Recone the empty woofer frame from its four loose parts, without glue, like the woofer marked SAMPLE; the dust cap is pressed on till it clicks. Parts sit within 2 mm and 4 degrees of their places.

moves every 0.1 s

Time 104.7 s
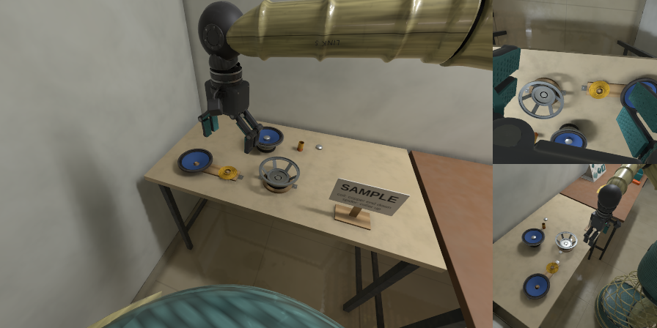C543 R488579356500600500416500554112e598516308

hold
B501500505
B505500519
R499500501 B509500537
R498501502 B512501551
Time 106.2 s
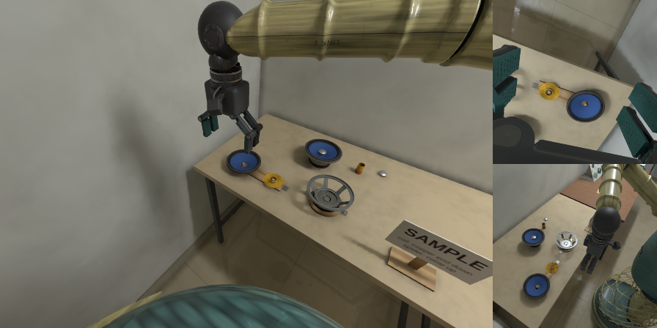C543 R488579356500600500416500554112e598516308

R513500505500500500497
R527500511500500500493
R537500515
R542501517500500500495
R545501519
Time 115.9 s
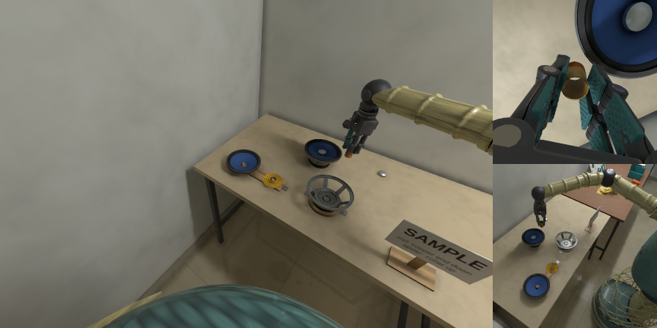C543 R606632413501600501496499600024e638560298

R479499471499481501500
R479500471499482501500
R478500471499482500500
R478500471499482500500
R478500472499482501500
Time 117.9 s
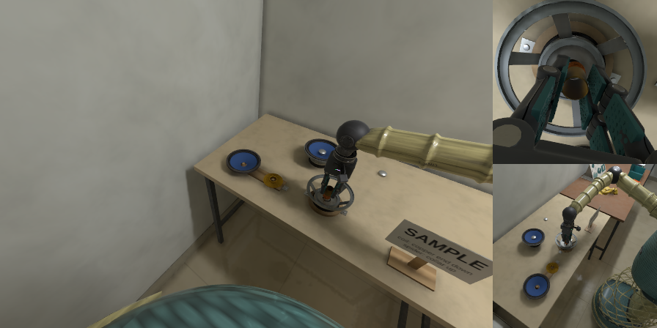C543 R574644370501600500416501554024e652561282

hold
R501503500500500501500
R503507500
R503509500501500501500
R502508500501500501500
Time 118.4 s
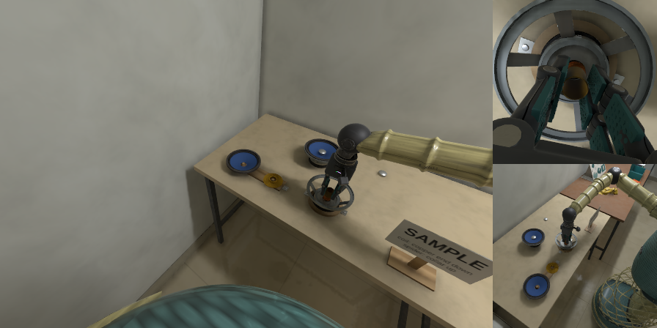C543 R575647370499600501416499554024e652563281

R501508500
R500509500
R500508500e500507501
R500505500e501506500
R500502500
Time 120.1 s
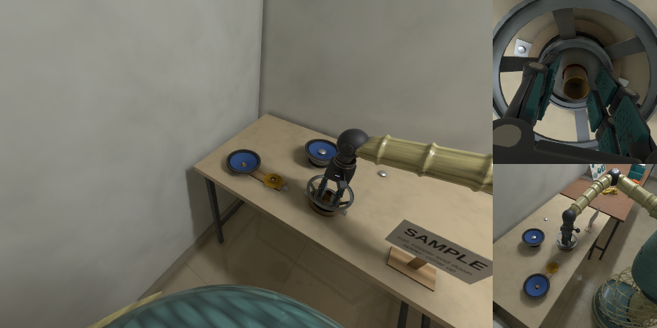C543 R575649370499600501416499554042e653565281

R485465508
R470469516499500500503
R459481524499500499500e472492533
R453493526500500499504
R451500526
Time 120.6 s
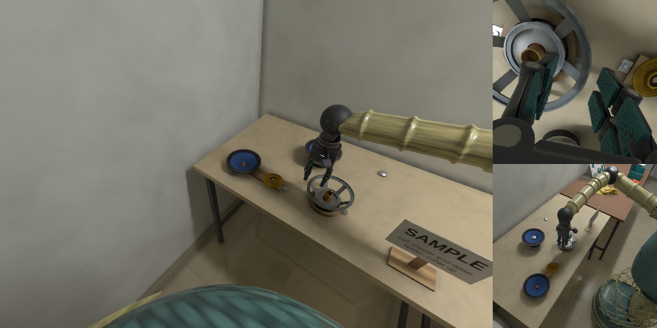C543 R559636379499600500416499554047e642559294

R451500527
R451500527500500499500
R452502527500500499503
R455514525
R462526521
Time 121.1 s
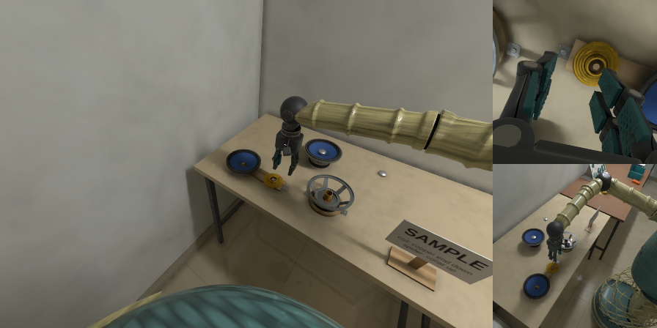C543 R533638394500600499416501554050e619560313

R477532513
R489532506e490521509
R497522501e498515503
R500512500e500508501
R500504500e501503500
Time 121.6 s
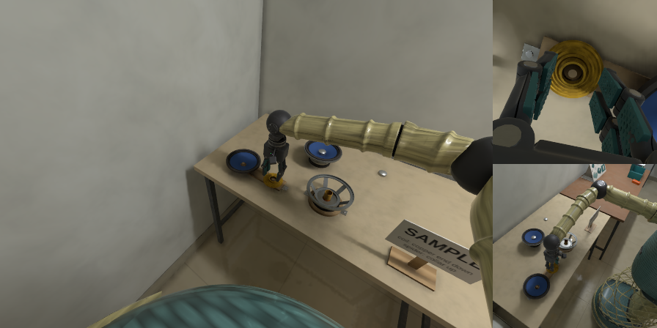C543 R526651398500600499416501554050e612568318

R500502500
R501501500
hold
hold
hold
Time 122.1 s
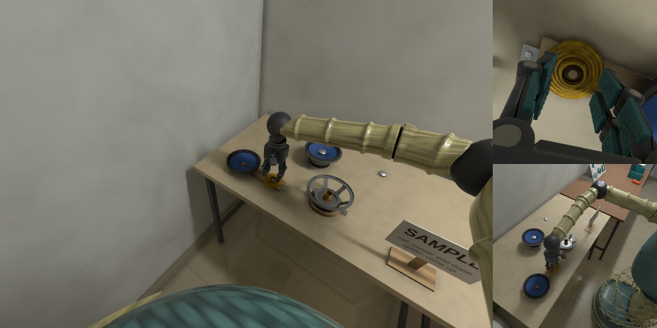C543 R527652398500600500416500554050e613569318

R501507500
R503515499
R502516499
R501511500
R500505500
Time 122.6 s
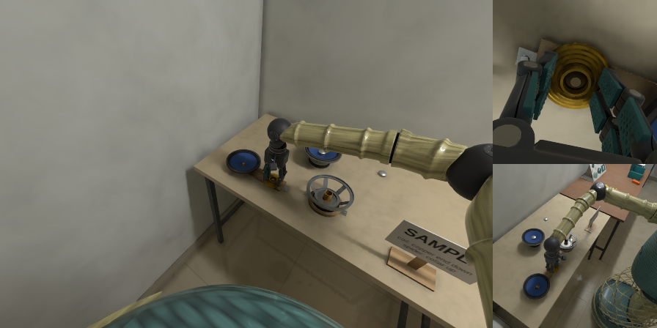C543 R528658398500600500416500554050e613572319

hold
R499500500500500500460
R499500500500500500460
R500500500500500500460
R500500500500500500462
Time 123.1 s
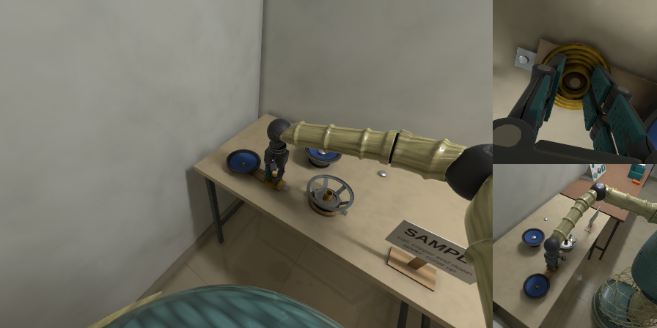C543 R527658398500600500416500554032e613572319

hold
hold
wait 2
R500486500
R501472499
R507459496
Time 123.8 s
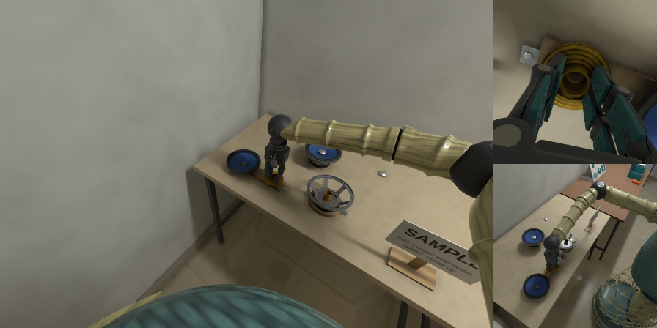C543 R527652398500600500416500554032e613569318

R515456491
R528466484
R538481478
R544492475
R546497473e540500467
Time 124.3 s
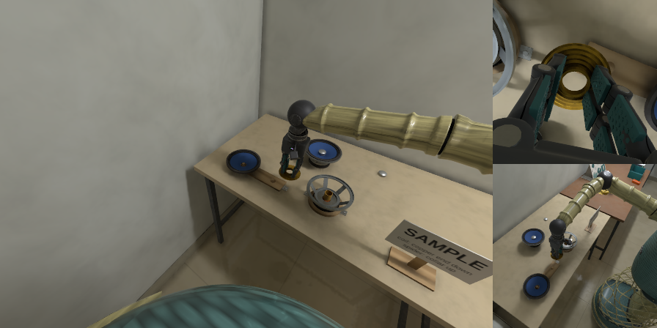C543 R543638389500600501416500554032e628559306

R547500473
R548501473
R548501473
R545502474
R535507479
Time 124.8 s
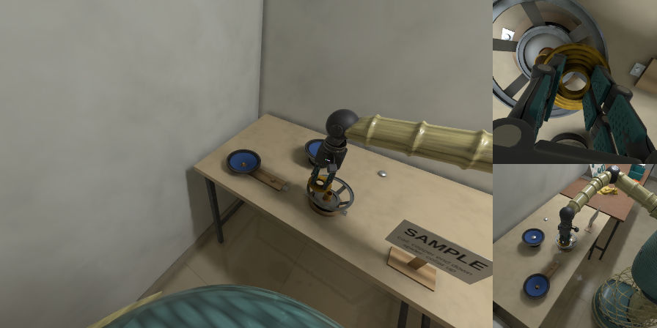C543 R568638374500600501416500554032e648559286

R525512486
R513511493
R504507497
R500504499
hold
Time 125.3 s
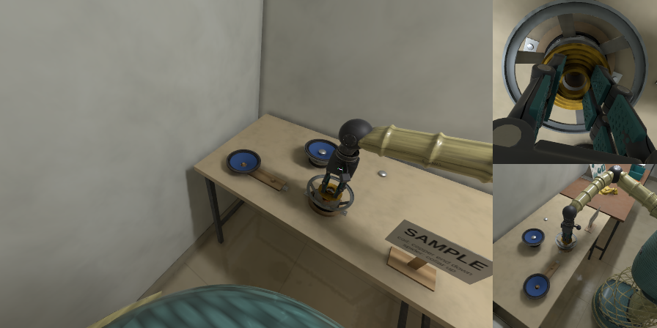C543 R575642370500600500416500554032e652561281

hold
hold
R500504501
R500508501
R499510501e500508502
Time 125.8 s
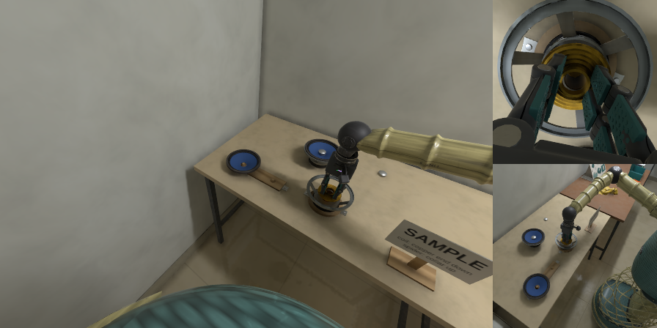C543 R575644370500600500416500554032e652562282

R499510500e501510501
R499511500e501509501
R501512500e501506500
R501510500
R500507499
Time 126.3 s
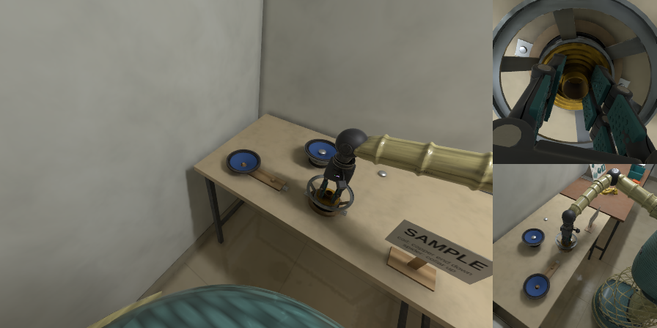C543 R576651370500600500416500554032e652566282

R499503500
R499502500
hold
hold
R500500500500500500513
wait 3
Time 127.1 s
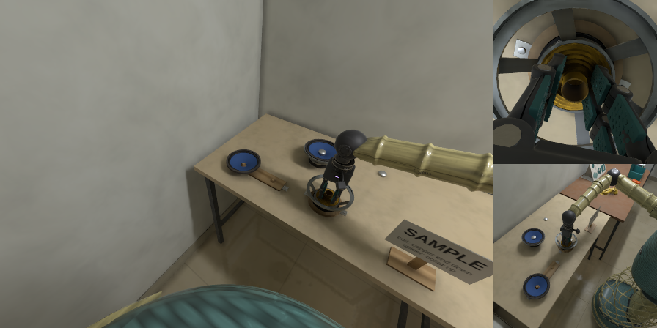C543 R576651370500600500416500554034e652566282

hold
hold
hold
hold
R500487500
R498473501
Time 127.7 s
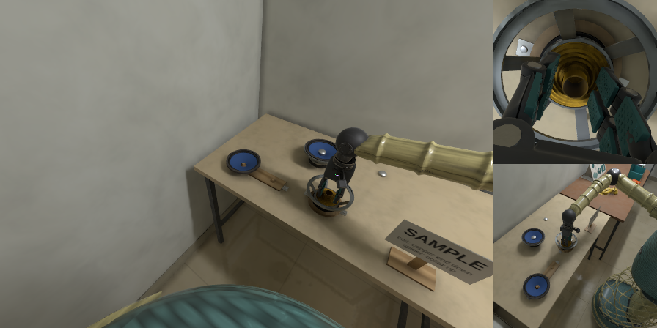C543 R576650370500600500416500554045e652565282

R487466507500500500497
R475468515500500500495
R465479523
R459489527e470496534
R456497528e466502537
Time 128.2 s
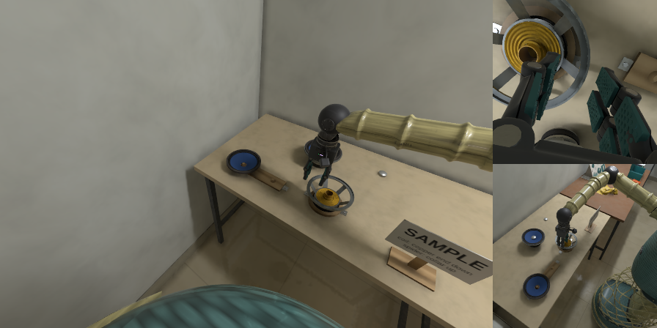C543 R559636381500600499416501554045e642558293

R455500528e465502535
R455500528501500500490e463502534
R456500528501500500489e463504532
R456500528
R456500528501499500497
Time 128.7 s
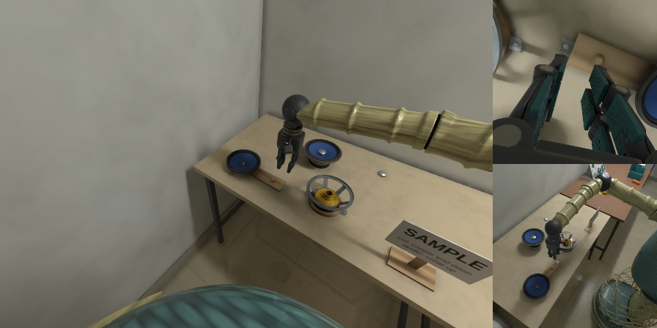C543 R535636396500600499416501554027e621560312

R455501528
R456502528501500500497
R458508527
R462515525
R473520517
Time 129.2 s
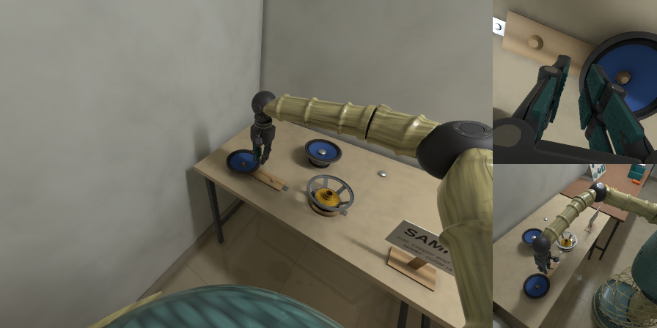C543 R513641410500600499416501554023e597564325

R486521509
R496516504
R499509501
hold
R499501500
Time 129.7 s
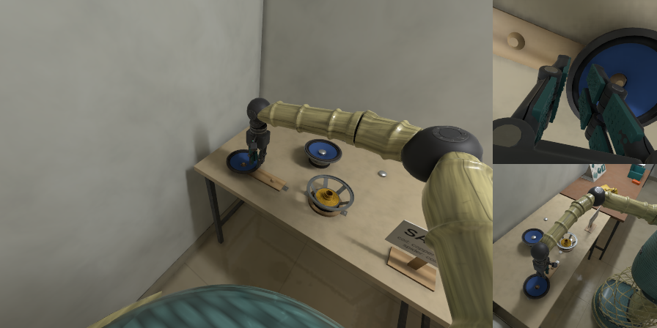C543 R510647412500600500416501554023e593568328

R501500500
hold
hold
hold
R501508500
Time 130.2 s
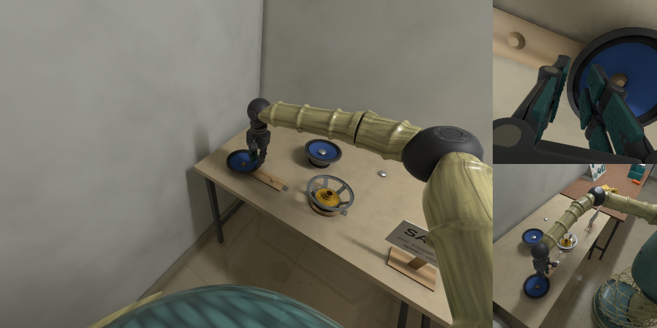C543 R510647412500600500416500554023e593568328

R502515501
R502514501
R501509500
R500505500
R500503500
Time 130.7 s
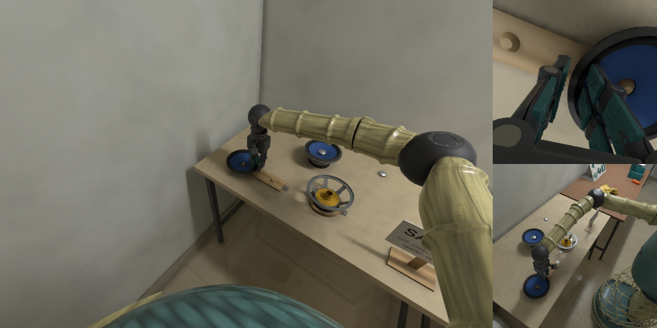C543 R511653412500600500416500554023e593571328

hold
R500500500500500500477
hold
hold
hold
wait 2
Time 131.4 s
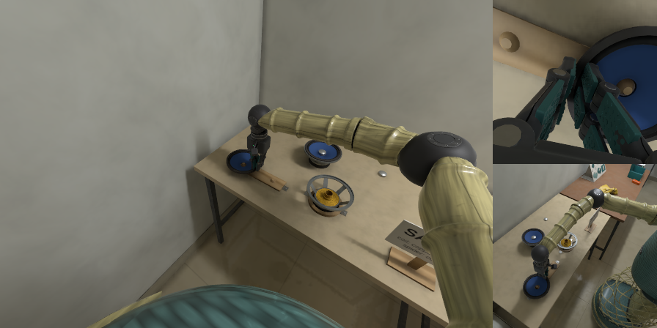C543 R511653412500600500416500554011e593572328

R501486499
R503472498
R512463492
R522463484
R534469478
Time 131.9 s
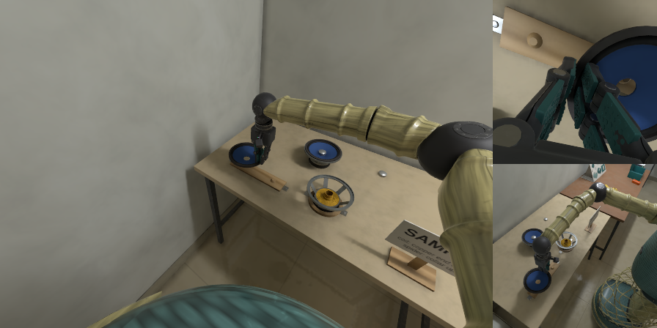C543 R515641410501600501416500554011e600563324

R540480474
R543489472
R545494471
R547497470e545498469
R547499470e543500468
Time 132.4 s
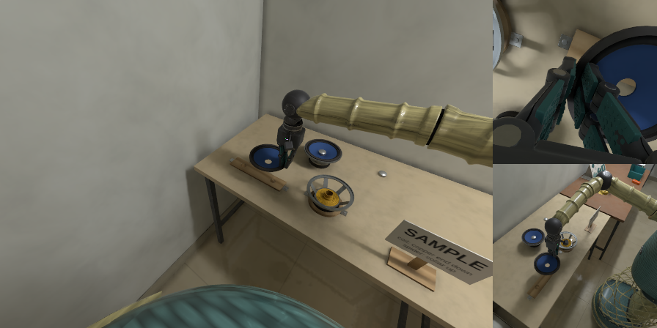C543 R539632394500600501416500553011e623557310

R546500470e540499467
R545500470e538497465
R545500470e537498463
R546501470e536502462
R546501470
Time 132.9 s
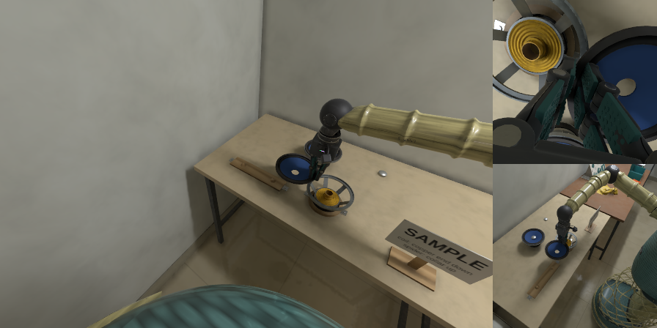C543 R564632378500600501416500554011e644557290

R545502470
R545503471
R543505472
R536507477
R526509483
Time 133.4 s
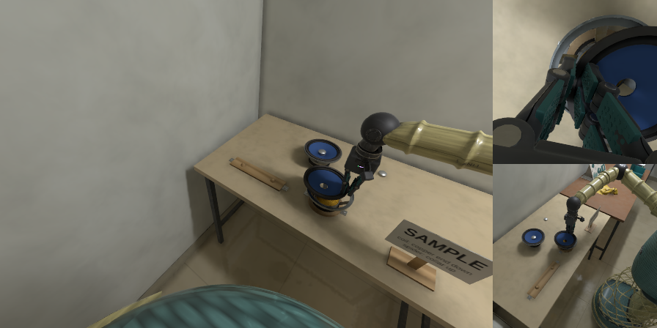C543 R587634363500600500416500554011e659558269

R514508491
R505505497
R501503499
hold
hold
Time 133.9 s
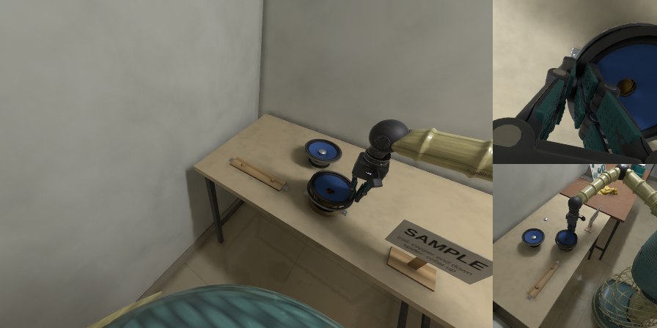C543 R591637360500600500416500554011e661559265

hold
R499504501500500499500e500505502
R499507501
R498510501499500499500
R499510501
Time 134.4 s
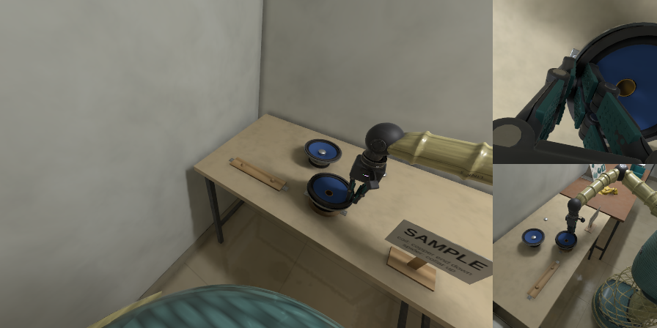C543 R591641361502600499416502554011e661561267

R499509500500500500500
R500506499
R501503499
R500501500
hold
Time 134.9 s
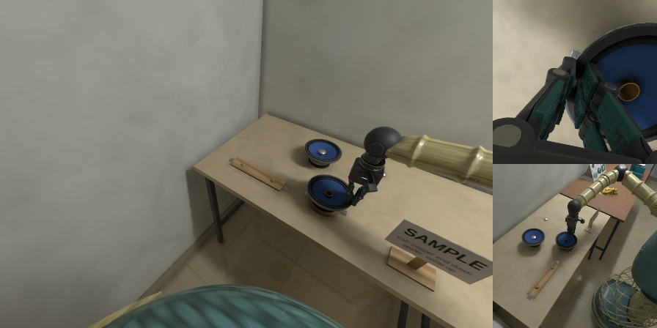C543 R591643360502600499416502554011e661562267

hold
hold
R500501500500500500510
R500501500500500500509
hold
hold
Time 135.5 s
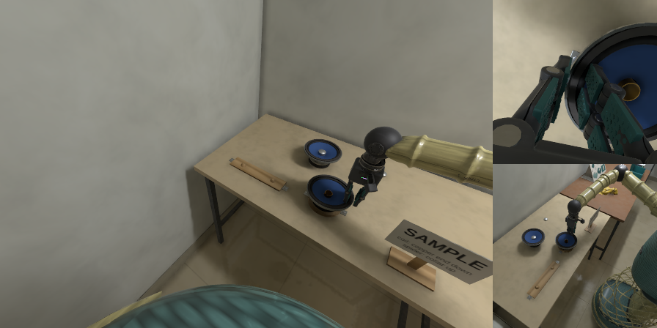C543 R591643360502600499416502554020e661562267

hold
hold
R505491505
R513482511500500500507
R525482522
R536489530500500500510
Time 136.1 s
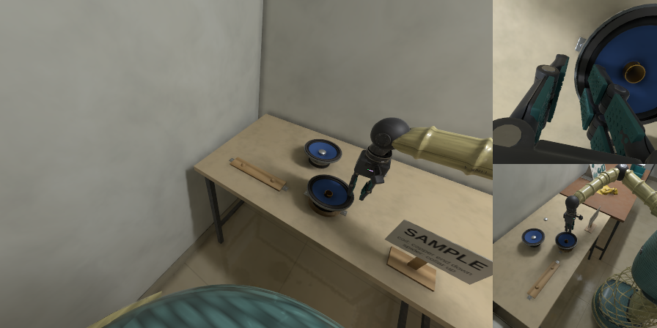C543 R597637366501600500416501554027e661560267

R542494535e498504505
R542497535500500500505e497506507
R542498535501500500500e495506511
R541499536501500500505e493506514
R542500536e492508515
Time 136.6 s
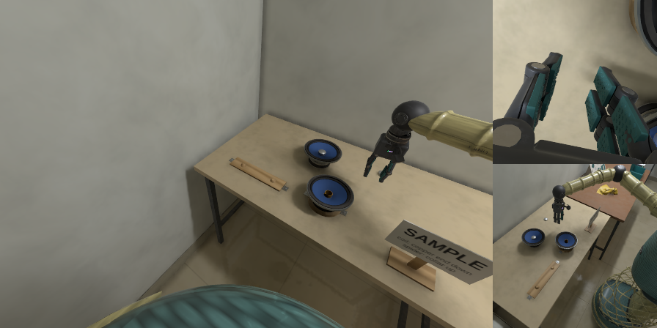C543 R620635384500600499416500554042e658562272

R542503535501500499504e490508518
R542507535
R541511535501500499505
R539518534
R534525530
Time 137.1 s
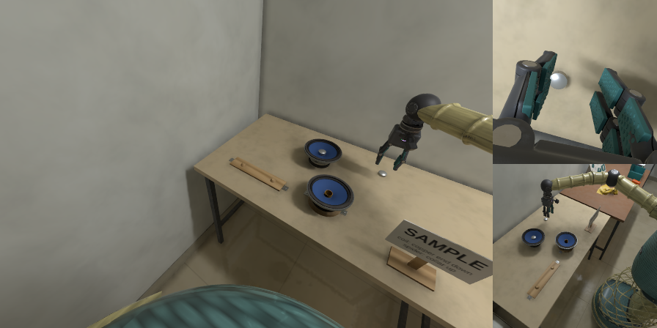C543 R643640403499600499416500554051e651568284

R524529521502500499500
R514528512
R506520505
R501511502
R499504501
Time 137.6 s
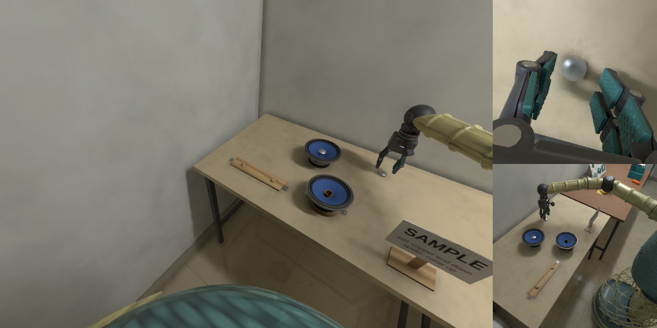C543 R651652409500600500416500554051e647576290

R498502501
R499501500
hold
hold
hold
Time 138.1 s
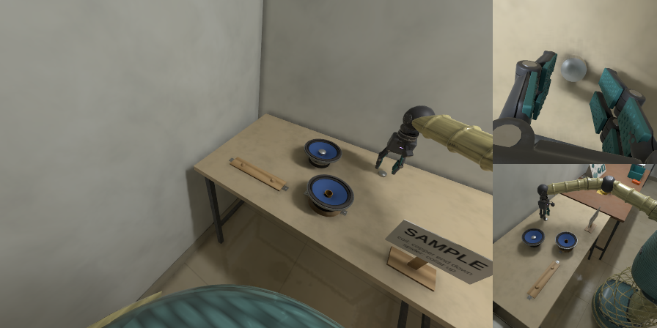C543 R650653409500600501416500554051e647576290

R500508498
R500516496
R501518497
R501513499
R499507500
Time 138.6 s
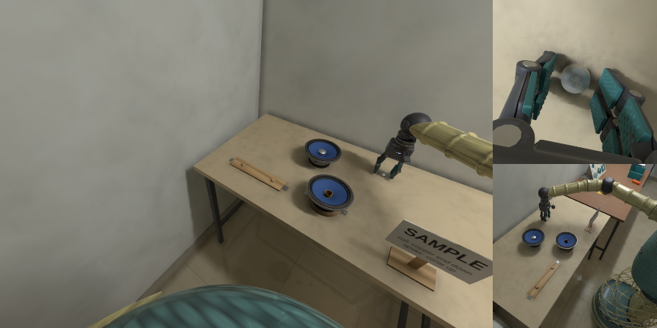C543 R651659408500600500416500554051e647579290

hold
hold
R500499500500500500460
R500499500500500500460
R500499500500500500460
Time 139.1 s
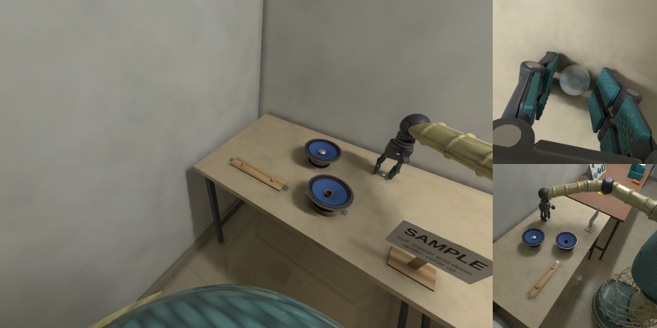C543 R651660408500600500416500554037e647580290

R500500500500500500463
hold
hold
hold
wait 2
R499486500
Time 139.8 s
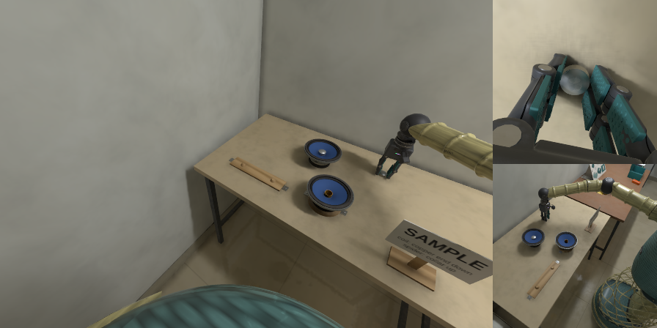C543 R651659408500600500416500554031e647580290

R497470499
R490457494
R480456489
R469462484
R459473479
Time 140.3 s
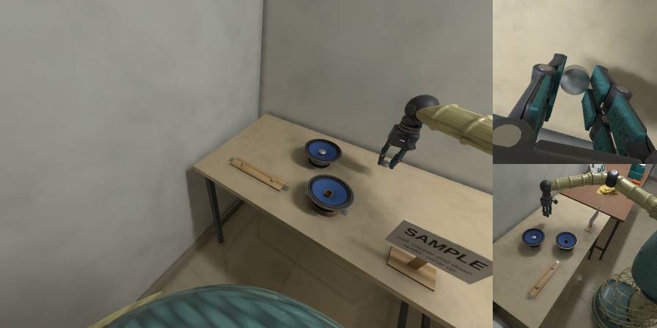C543 R643640404501600501416500554031e651568284

R453484476
R450492475e508493487
R450497475e506496491
R449500475e503495495
R449500474e502495496
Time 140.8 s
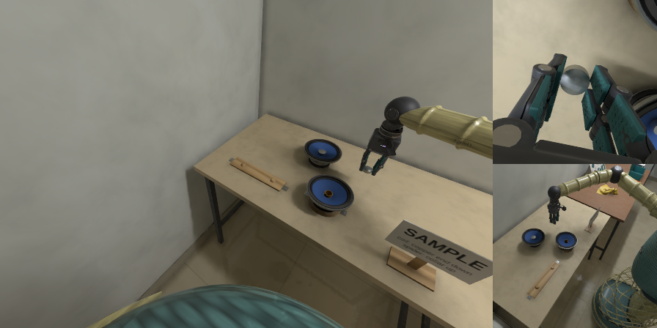C543 R616636391501600501416500554031e655562278

R449501474e501495497
R450501474e500496499
R450502474e498496502
R450503475e495498507
R451506476e495499507
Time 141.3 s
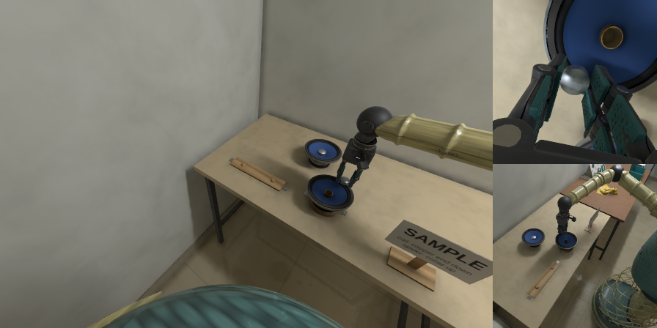C543 R587637376501600501416500554031e654560278

R459510479e495503508
R470513484
R483511492
R493508497499500500500
R498504499
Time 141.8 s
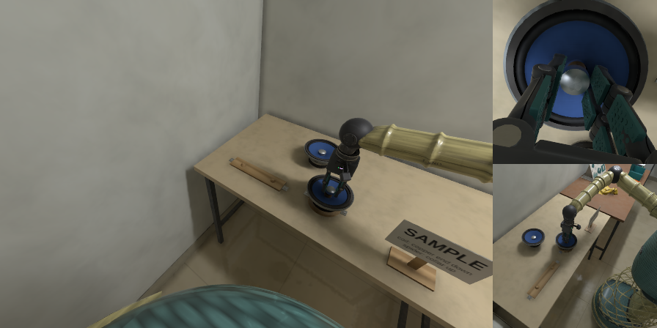C543 R576642370501600500416500554031e652561281

R499502500
hold
hold
R499503500501500500500
R499507499
R499508499
